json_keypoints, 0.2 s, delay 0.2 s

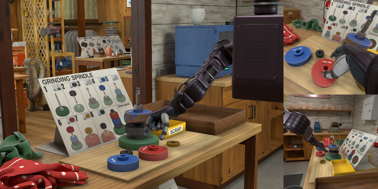R 425 -44 944, 5 50 -87, 100 -9 0, 33, tips 12 9 104, 12 71 105, 6 37 57, -8 34 50, -18 34 46. Base. Camera -282 1151 1325, 53 -83 -17, -85 -53 -2
{"arm": {"points": [419.5, -104.2, 1047.6, 398.7, -41.8, 943.7, 451.5, -46.8, 943.7], "thumb": [12.0, 8.7, 104.2], "index": [12.5, 71.4, 105.4], "middle": [5.6, 37.3, 57.5], "ring": [-8.0, 33.9, 50.5], "little": [-18.4, 33.7, 45.6]}, "base": [0.0, 0.0, 0.000]}

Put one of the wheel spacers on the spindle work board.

{"arm": {"points": [436.2, -150.9, 1131.0, 419.6, -87.7, 1027.2, 469.3, -94.7, 1027.1], "thumb": [12.4, 9.6, 104.2], "index": [12.7, 69.4, 105.4], "middle": [5.6, 37.0, 61.0], "ring": [-8.0, 34.0, 55.7], "little": [-17.3, 32.9, 48.8]}, "base": [0.1, 0.1, 0.000]}
